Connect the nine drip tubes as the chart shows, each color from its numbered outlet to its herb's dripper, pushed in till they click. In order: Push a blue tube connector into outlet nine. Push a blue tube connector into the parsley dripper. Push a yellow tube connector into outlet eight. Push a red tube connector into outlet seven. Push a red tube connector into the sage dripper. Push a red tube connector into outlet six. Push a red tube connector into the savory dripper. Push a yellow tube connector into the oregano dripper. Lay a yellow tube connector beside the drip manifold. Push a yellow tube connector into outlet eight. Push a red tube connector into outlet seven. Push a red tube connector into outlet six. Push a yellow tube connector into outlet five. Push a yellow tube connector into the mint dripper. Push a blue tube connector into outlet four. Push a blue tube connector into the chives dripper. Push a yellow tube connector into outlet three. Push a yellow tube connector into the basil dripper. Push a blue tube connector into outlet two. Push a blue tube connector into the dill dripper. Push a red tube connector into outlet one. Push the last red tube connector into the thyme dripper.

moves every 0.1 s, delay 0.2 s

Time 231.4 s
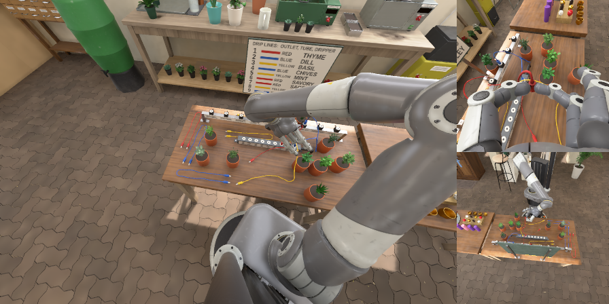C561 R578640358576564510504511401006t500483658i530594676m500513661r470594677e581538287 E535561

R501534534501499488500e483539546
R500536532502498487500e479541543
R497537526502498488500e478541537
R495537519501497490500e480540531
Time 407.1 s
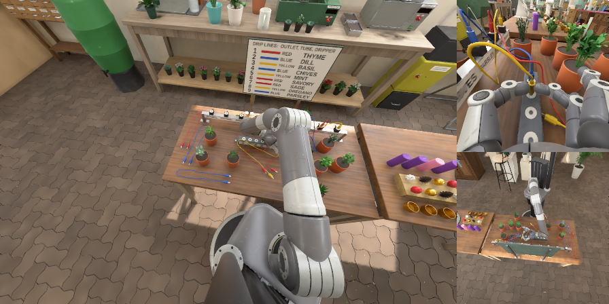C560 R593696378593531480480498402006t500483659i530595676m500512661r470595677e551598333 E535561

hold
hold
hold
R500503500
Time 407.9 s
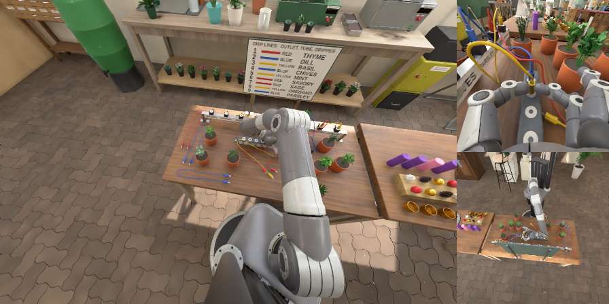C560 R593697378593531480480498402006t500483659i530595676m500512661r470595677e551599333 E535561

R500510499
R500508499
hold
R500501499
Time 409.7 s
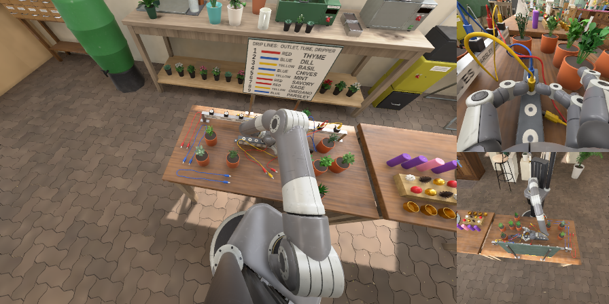C560 R593698378593531480480498402012t500479659i530595676m500515661r470595677e551600333 E535561

Ri500516489r500514490
Ri500514490r500510492
Ri500510492m500500499
Rr500504496
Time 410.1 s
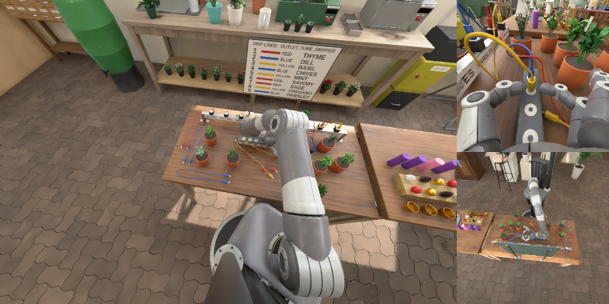C561 R593698378593531480480498402025t500475658i530617663m500523661r470619662e551600333 E535561

Ri500502498r500502498
Rt500501500i500504496
R501498500r500501499
R501496500
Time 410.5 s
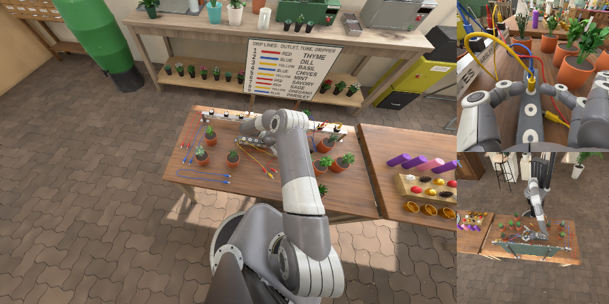C560 R593698378593531480480498402025t500475658i530621660m500523660r470624658e551600333 E535561

R502493500i500503497
R502492500
R502493500
R501495500i500503497
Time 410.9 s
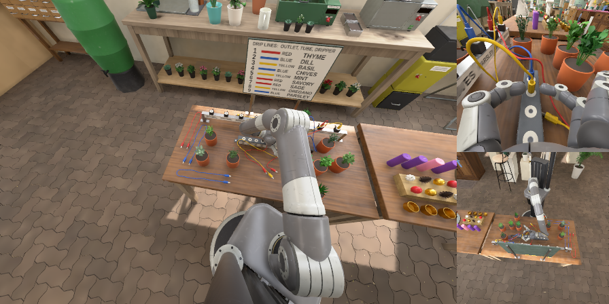C561 R594697378593531480480498402024t500475658i530621660m500523660r470624657e551599333 E535561

hold
hold
Ri500503497
hold
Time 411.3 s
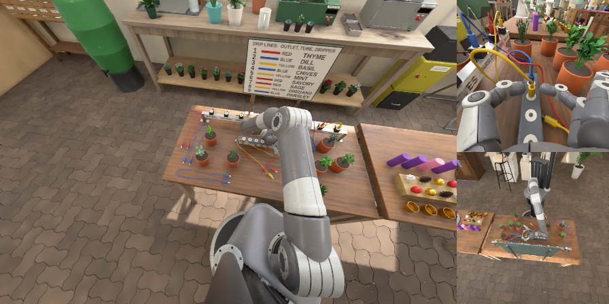C560 R594694378593531480480498402024t500475658i530620661m500523660r470624657e551597332 E535561

Ri500503497
R502499500i500503497
R503499499i500503497
R504500499i500503497
R504500499
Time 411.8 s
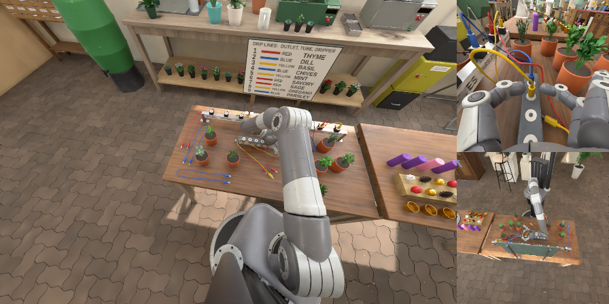C561 R594694378593531480480498402024t500475658i530618663m500523660r470624657e552597332 E535561

Ri500505496
Ri500506495
hold
Ri500505496
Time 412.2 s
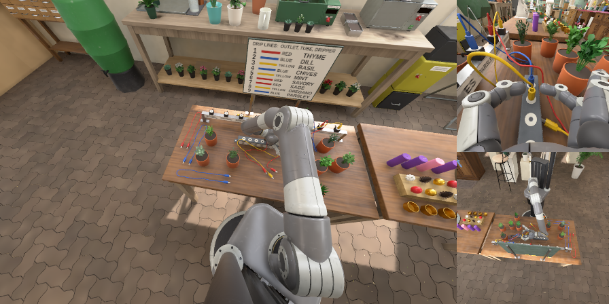C561 R596694377593531480480498402024t500475658i530616665m500523660r470624657e552596332 E535561

Rt500504500i500506494m500496500
Rt500505500m500495500
hold
Rt500504500m500495500
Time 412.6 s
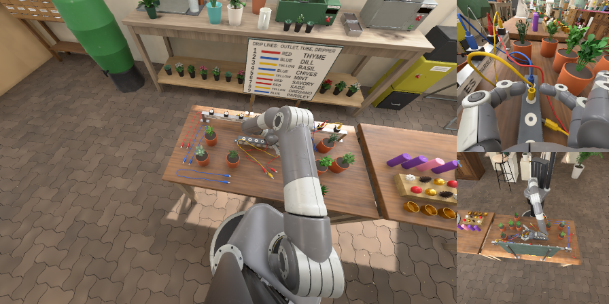C560 R596694377593531480480498402023t500476658i530621660m500522660r470624657e552596332 E535561

Rt500503500m500495500
Rt500503500m500495500
Rt500504500m500495500
Rm500495500
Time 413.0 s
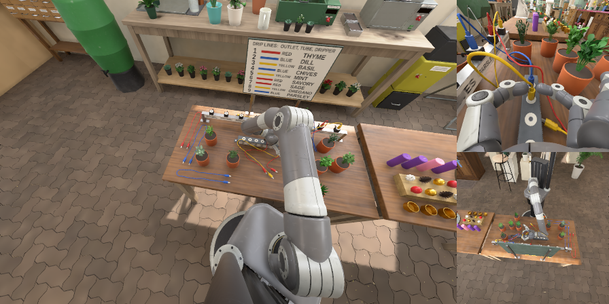C560 R596694377593531480480498402012t500481658i530624657m500516660r470624657e552596332 E535561

Rt500501499m500495500
Rt500502498i500499501m500496498r500500501
Rt500506496i500497503m500491494r500495504
Rt500510494i500494505m500486490r500493506
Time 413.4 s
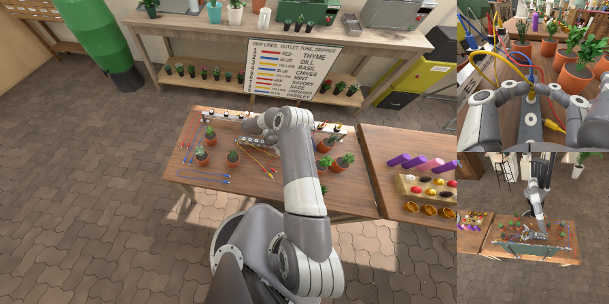C560 R596694377593531480480498402005t500483659i530624657m500512661r470624657e552596332 E535561

Rt500512494i500492506m500483490r500492506
Ri500492506r500492506
Rt500507497i500492506m500488494r500492506
Rt500506497i500492505m500490495r500492505
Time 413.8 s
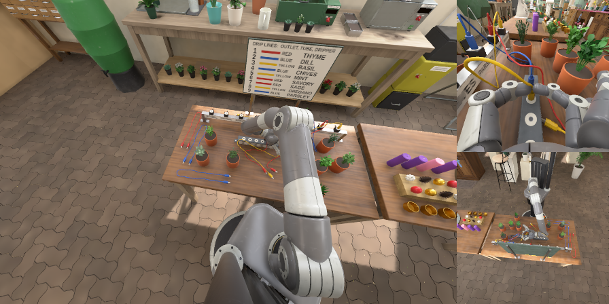C560 R596694377593531480480498402001t500485657i530619661m500510659r470618662e552596332 E535561

Ri500492505r500492505
Ri500492505m500489494r500492505
R500501499t500508496i500493504m500487493r500492505
R499502500t500510495i500494504m500485491r500492505e502502500
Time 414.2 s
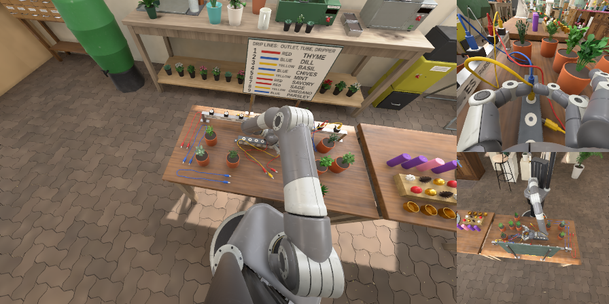C560 R596694377593531480480498402001t500485657i530609668m500510659r470609669e552596332 E535561

R499504500t500511494i500494504m500483489r500491504e503505501
R500507499t500512493i500494503m500480488
R500508499t500514492i500493504m500478486r500495502
R500509499m500477485
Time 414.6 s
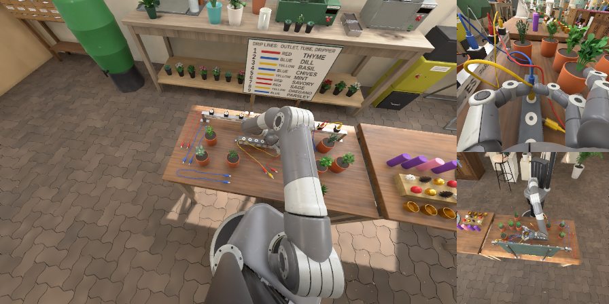C560 R596695378593531480480498402001t500486657i530601673m500510659r470597675e553597333 E535561

hold
Rt500515492i500498501
R499502499
R499500499
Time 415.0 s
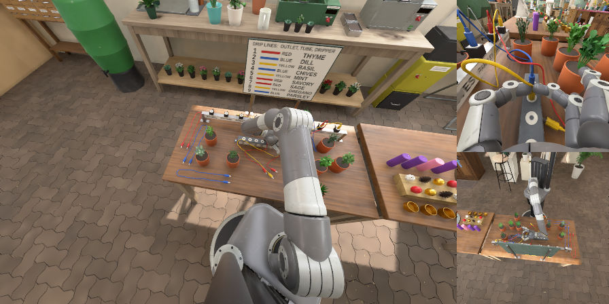C560 R596696378593531480480498402000t500486657i530595676m500510660r470594676e553598333 E535561

hold
R500500499
hold
hold
Rt500513492i500503499m500479486r500503499
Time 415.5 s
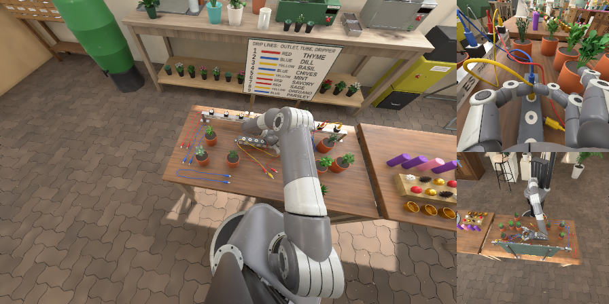C560 R596696378593531480480498402000t500486658i530595676m500510660r470594676e553598333 E535561

Rt500503496i500514492m500492493r500514493
Rt500493500i500517491m500507499r500519489
Rt500489501i500526483m500513500r500521487
Rt500488502i500517488m500515501r500518487
Rt500491501i500510492m500510501r500512491
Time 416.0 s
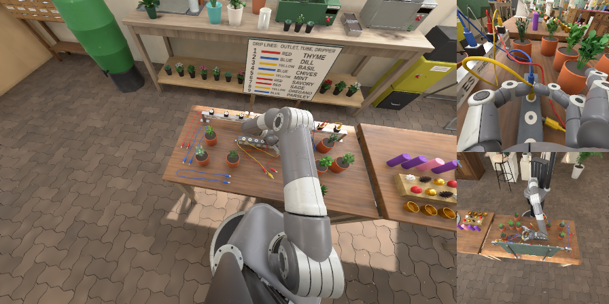C560 R596696377593531480480498402005t500483657i530609669m500512659r470609669e553598333 E535561

Rt500497500i500505496m500503501r500507494
hold
R498499501t500501500m500499500
R494498501
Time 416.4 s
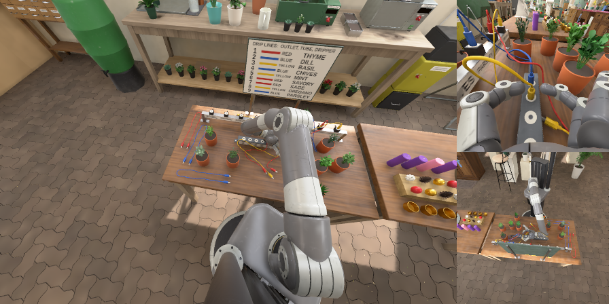C560 R595696377593531480480498402026t500474658i530622659m500524660r470624658e553598333 E535561

R488496502
R482493503500499500500
R476485503500498502500
R472475502500496504500
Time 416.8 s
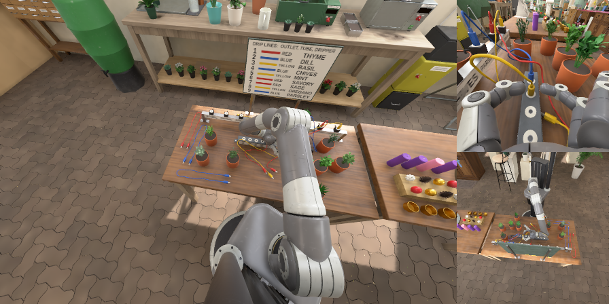C561 R590694378593531481480498402025t500475658i530623659m500523660r470625657e549597333 E535561

R472468501500494506500e499464490
R474467499500492508500e506459487
R480471497499490509500e510458485
R484478494499489509500e514462484
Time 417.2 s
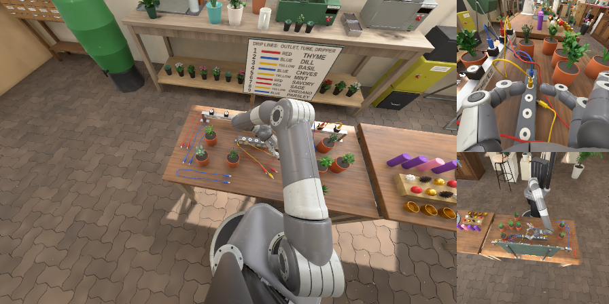C561 R580683379592538488488497401025t500475658i530623659m500523660r470625657e548586330 E535561

R489485492498488509500
R492489491498487510500
R493489491497487510500
R492489491497487509500
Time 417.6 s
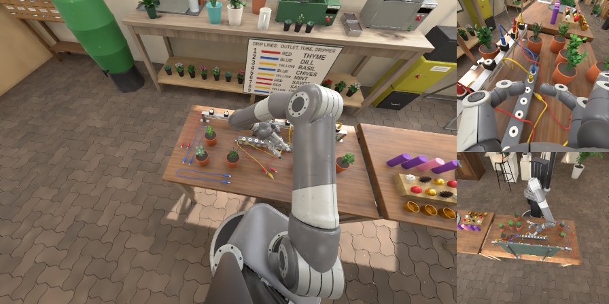C561 R573675377587550503507494400025t500475658i530623659m500523660r470625657e554569323 E535561

R492490491496487509500
R493490491495487509500e525478479
R493490491495487509500e526480478
R493491491495487509500
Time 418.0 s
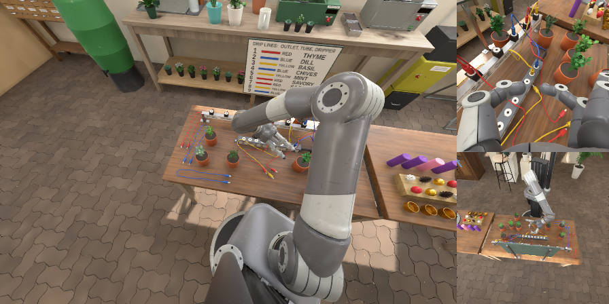C561 R569671373577562517529492405025t500475658i530623659m500523660r470625657e563557314 E535561

R493491491495488509500
R493490492494488509500
R493490492493487508500
R493490492493487508500
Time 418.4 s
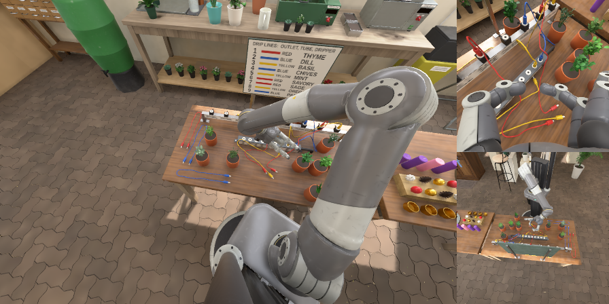C560 R566667369563573526548490413025t500475658i530623659m500523660r470625657e573549304 E535561

R493491492493487507500e521491478
R494491492492487507500
R494493492492488507500
R494495492492488506500
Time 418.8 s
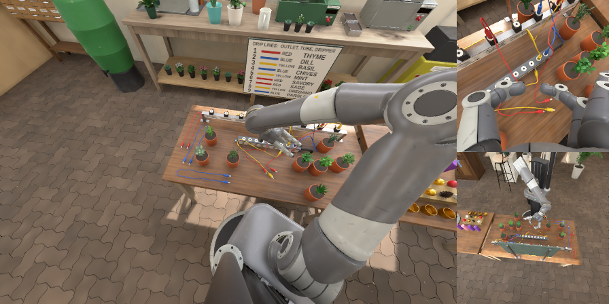C560 R562662366549582529566487426025t500475658i530623659m500523660r470625657e581543294 E535561

R495500492491488506500
R498505492491489506500
R499508492491489506500
R498509491490489505500e523514500
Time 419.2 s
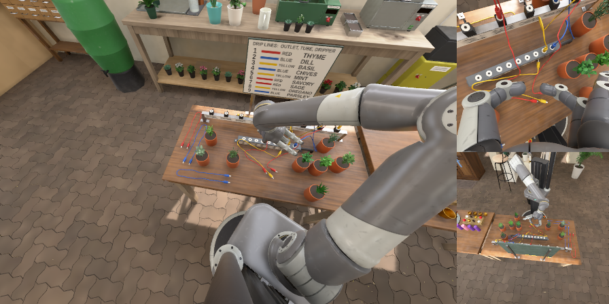C560 R559661362536589526580485441025t500475658i530623659m500523660r470625657e589541287 E535561

R498509491490489504500e521516502
R499510491490490504500
R498510491490490503500
R498510491490489503500
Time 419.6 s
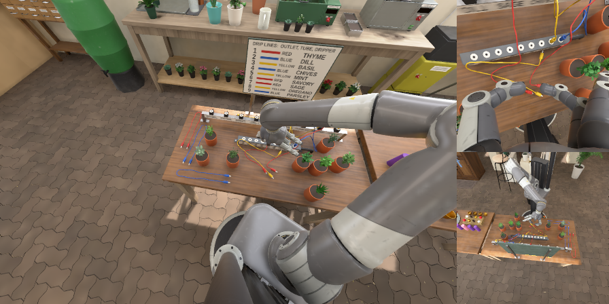C561 R558665358526595518589483458025t500475658i530623659m500523660r470625657e598547286 E535561

R498510492489489502500
R498510492489490502500
R497510492489490501500
R498510491489489501500
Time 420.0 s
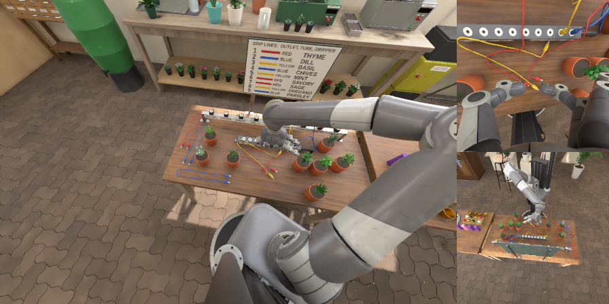C560 R557670354520598505596482479025t500475658i530623659m500523660r470625657e605555290 E535561

R498510491490489500500
R498510491490490499500e502515514
R497509492490490499500
R497510492489489499500
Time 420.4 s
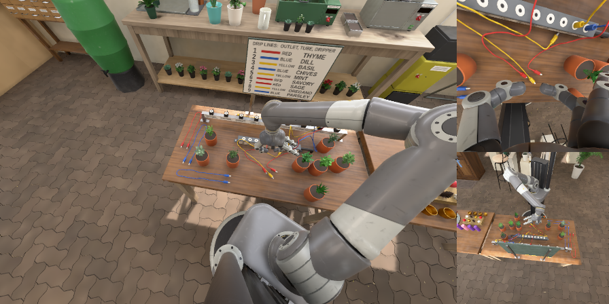C560 R556675349520598493598480498025t500475658i530623659m500523660r470625657e606561295 E535561

R497510491489489498500
R497510491490490497500
R496512491490490497500
R497515492491490497500
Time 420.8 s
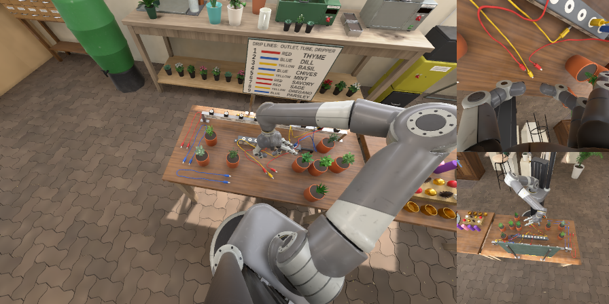C560 R555679346524595482596479515025t500475658i530623659m500523660r470625657e604565300 E535561

R498522493492491496500
R499531493492492496500e489525522
R499536494494492496500e491530522
R500538495495493497500e492530520
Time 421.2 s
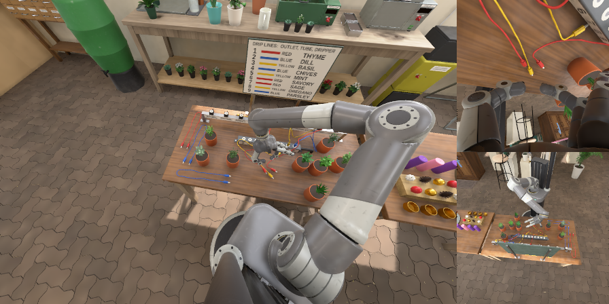C560 R554689342533590472591477534025t500475658i530623659m500523660r470625657e598574311 E535561

R499532497497495498500e494525515
R499522498499497499500
R500512499500499499500
hold
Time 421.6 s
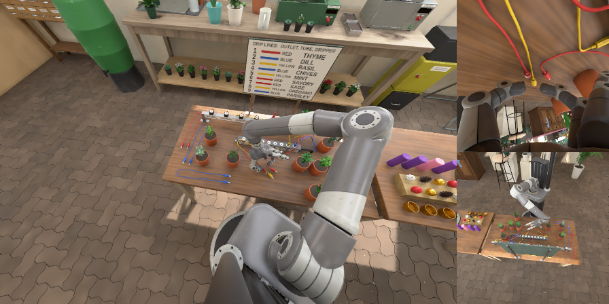C561 R554702340538587470588476542025t500475658i530623659m500523660r470625657e596584317 E535561

R500501500
hold
hold
R500500499502498502500
R500500499505495504500
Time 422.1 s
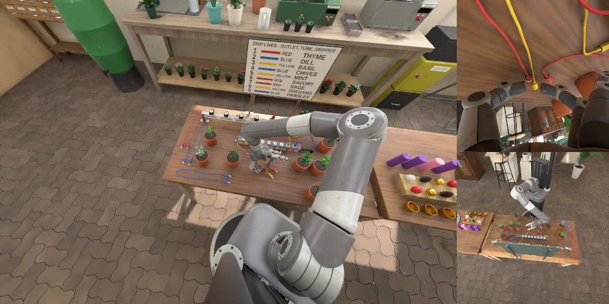C560 R554704340539587470587475542025t500475658i530623659m500523660r470625657e595586318 E535561

R500500497508493506500
R499500497509491507500
R499501497510490508500e529503481
R500501497510490509500
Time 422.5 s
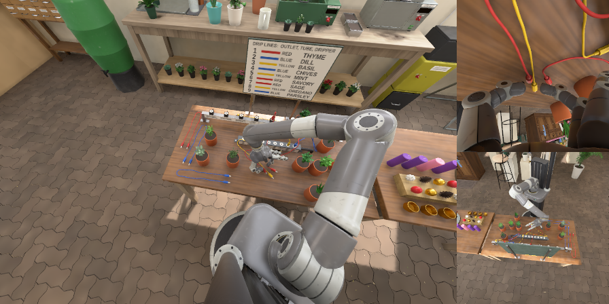C561 R554704340536591479586477546025t500475658i530623659m500523660r470625657e600585315 E535561

R500502496509490509500
R500504497508492508500
R500508498506495505500
R500511499503498502500
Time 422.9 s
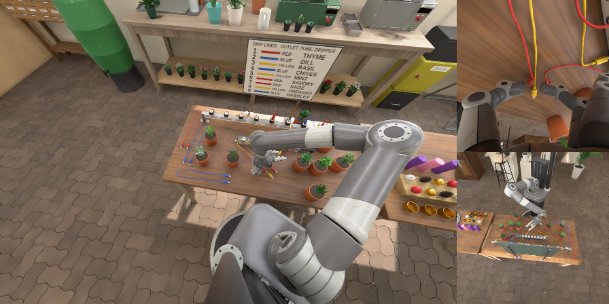C560 R553705339526596497580480556025t500475658i530623659m500523660r470625657e612587306 E535561

R499509500
R500505500
R501502500
hold
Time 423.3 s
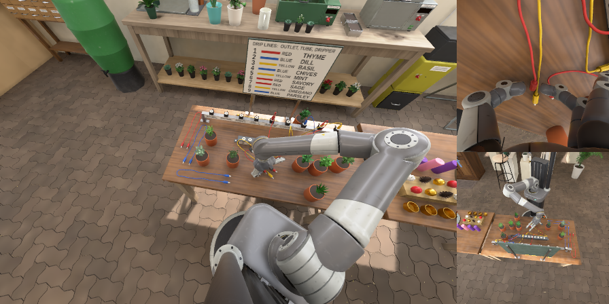C561 R553709339522598503578480559025t500475658i530623659m500523660r470625657e616591304 E535561

hold
Rt500504500m500496500
Rt500505500m500495500
Rm500495500
Rt500504500m500495500
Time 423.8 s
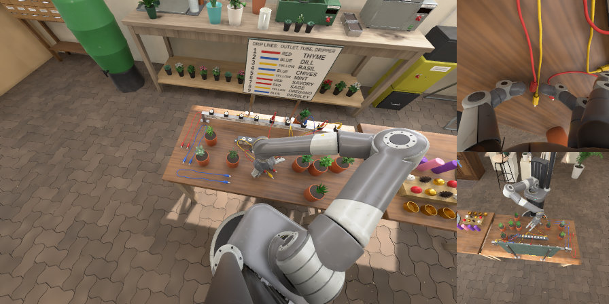C560 R553709339522598503579480559023t500475658i530623659m500522660r470625657e616591304 E535561

Rt500503500m500495500
Rt500503500m500495500
Rt500504500m500495500
Rt500504500m500495500
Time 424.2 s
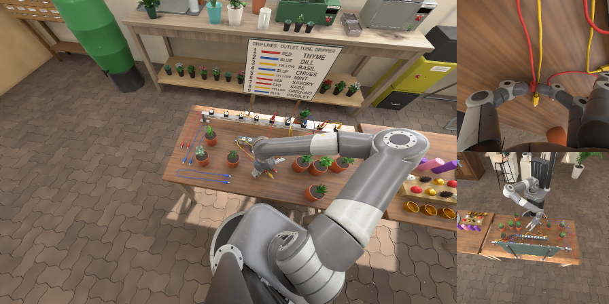C560 R553709339522598503579480559012t500480658i530623659m500516660r470625657e616591304 E535561

Rt500500499m500499499
Rt500504496i500500499m500491494r500497503
Rt500510493i500497503m500482488r500493506
Rt500515491i500493506m500477485
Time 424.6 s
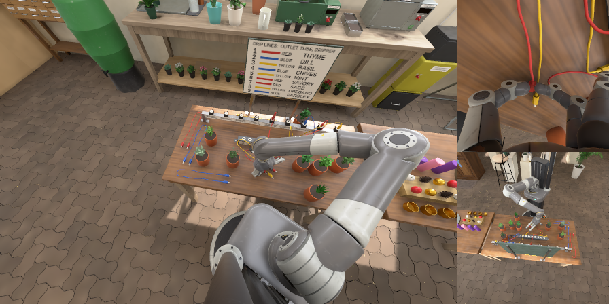C560 R553709339522598503579480559007t500483659i530623659m500513661r470625657e616591304 E535561

Ri500492506m500477485r500492506
R500498500t500516490i500492506m500476484r500492506e503502498
R500495500i500493505r500492506
R499489501i500493504r500492505
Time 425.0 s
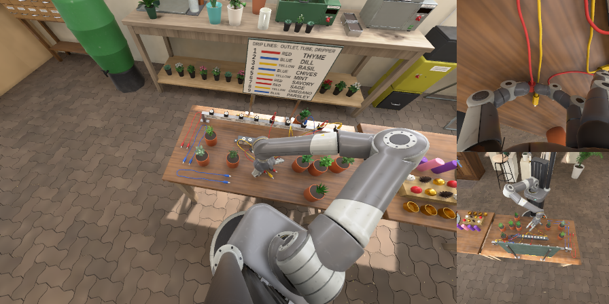C560 R553709339522598503579480559007t500482658i530616664m500512660r470618663e616591304 E535561

R498482502i500494504r500492505
R498477503i500495503r500492505
R498476504i500494503r500492505e499485494
R498480504i500496502r500492504
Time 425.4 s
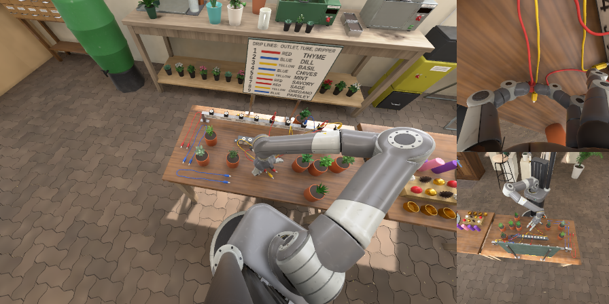C561 R553703340522598504579480559007t500482659i530607671m500512660r470607670e616585302 E535561

R499487503i500496502m500476485r500495502
R500494502i500496502r500497501
Rr500496501
R500500500
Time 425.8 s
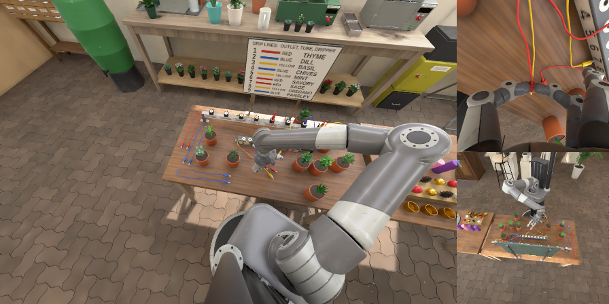C560 R552696341522598504579480559007t500482659i530602673m500512660r470598675e615582300 E535561

Ri500497501m500476484
R500498500
R500492501501501502500
R500483502503502503500i500498501
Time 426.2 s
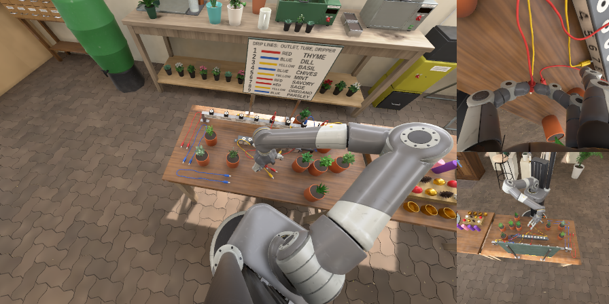C560 R552695341522598503579480559007t500482659i530597676m500512660r470594676e615581300 E535561

R501468503506505505500e513484476
R501457504507507507500e516480467
R501453506508508508500e515478464
R501454509510509508500e512480464
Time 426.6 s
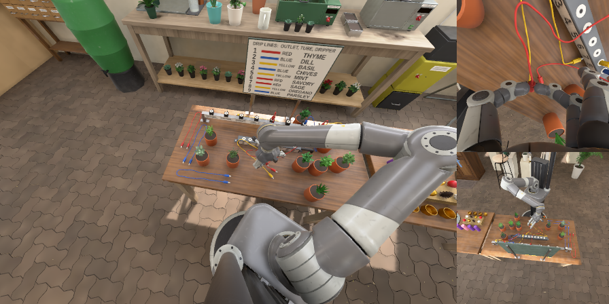C561 R552685342516598509583482553007t500482659i530595676m500512660r470594676e618577294 E535561

R501457512510510507500e510483468
R501461514510510507500
R500463515511510506500
R501464515511510506500e502487478
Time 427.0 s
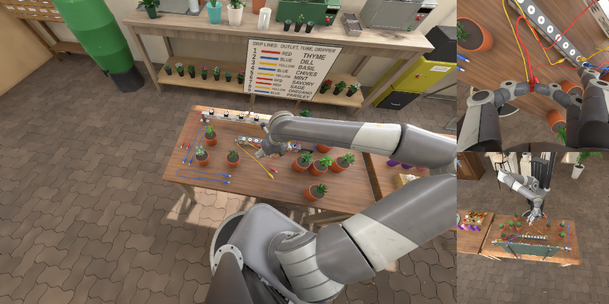C560 R552663348506597523592485536007t500482659i530594677m500512660r470594676e624567277 E535561

R501464515511510505500e502489480
R501464516511511505500e499488482
R500464516512511504500e495486484
R499465515512511503500e494484486
